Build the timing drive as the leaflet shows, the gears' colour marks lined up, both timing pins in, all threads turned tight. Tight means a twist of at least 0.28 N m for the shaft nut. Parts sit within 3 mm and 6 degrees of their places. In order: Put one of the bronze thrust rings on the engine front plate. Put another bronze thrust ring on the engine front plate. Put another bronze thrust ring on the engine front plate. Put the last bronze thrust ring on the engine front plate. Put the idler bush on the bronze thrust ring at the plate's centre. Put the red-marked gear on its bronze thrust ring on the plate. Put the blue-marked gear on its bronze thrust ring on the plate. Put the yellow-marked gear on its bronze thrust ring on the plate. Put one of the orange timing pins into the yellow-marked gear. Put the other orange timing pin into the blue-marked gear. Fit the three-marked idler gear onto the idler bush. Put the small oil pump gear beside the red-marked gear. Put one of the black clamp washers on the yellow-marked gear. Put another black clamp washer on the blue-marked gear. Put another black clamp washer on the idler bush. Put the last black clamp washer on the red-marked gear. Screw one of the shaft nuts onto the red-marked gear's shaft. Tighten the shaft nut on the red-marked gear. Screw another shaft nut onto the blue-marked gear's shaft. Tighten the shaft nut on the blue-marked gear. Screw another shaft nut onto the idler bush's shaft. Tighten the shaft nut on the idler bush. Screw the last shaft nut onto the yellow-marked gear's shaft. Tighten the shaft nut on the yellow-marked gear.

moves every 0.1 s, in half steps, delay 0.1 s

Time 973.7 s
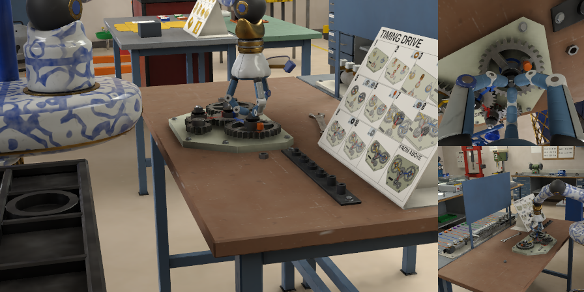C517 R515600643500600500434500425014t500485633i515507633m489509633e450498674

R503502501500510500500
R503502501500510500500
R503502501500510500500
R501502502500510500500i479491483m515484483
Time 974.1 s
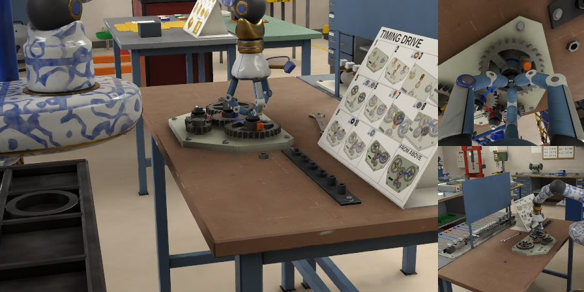C517 R515600643501600500430500429015t500485633i515507633m489509633e450499674

R501502502500510500500
R503502501501510502500
R503502501501510502500e501510504
R503502501500510500500
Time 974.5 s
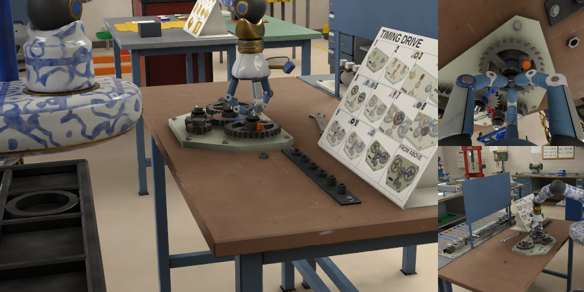C517 R515600643500600500426500433015t500485633i515506633m489509633e450499675

R500500500500498500500t500514491i478492483
hold
hold
Rm514483483
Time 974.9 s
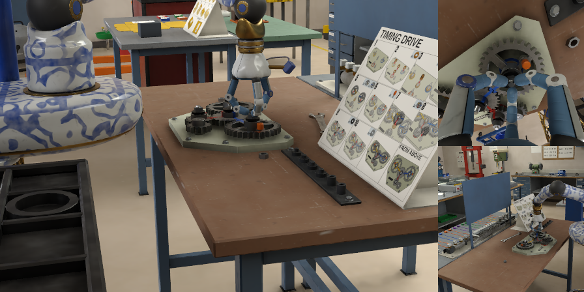C517 R515600643500600500427500432015t500485633i515507633m489509633e450500675

hold
Rt500508494i486495490m510489490
Rt500501499i497499499m502498499
Rt500499500i501500500m499500500
Rt500498500i501501500m498501500
R500496500t500497500i502502500
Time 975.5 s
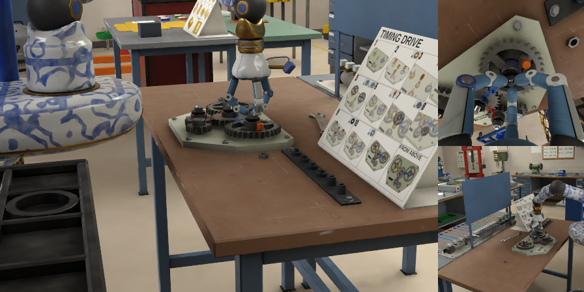C517 R515600643500600500426500433016t500485633i515506633m488509633e450500675

R500490500t500496500i503502500m496502500
R499482498500496500500t500496500i503503500m496501500
R501474497500488500500t500495500i504504500m493502500
R502470489500476500500
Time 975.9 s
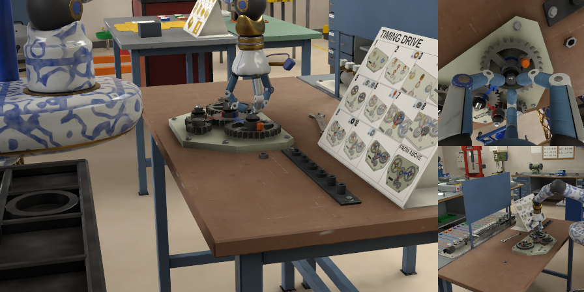C517 R515597643500600500428500431024t500480633i518509633m484511633e450498675

R505478471500456500500
R507488453500438500500i500501500
R508502438500426500500
R508512432500418500500e545482459
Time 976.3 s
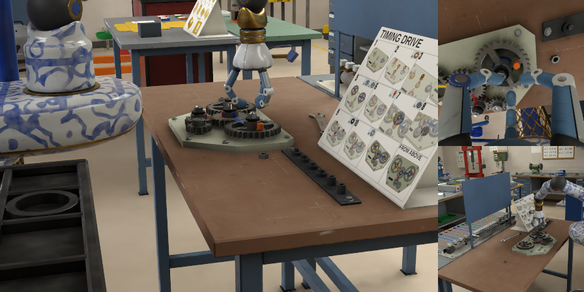C517 R516594636500600500456500410031t500477633i520512633m480512633e452493670

R508524432500410500500e547490460
R508532438500404500500e550494457
R507534442500402500500e547494454
R507532449500400500500e543494453
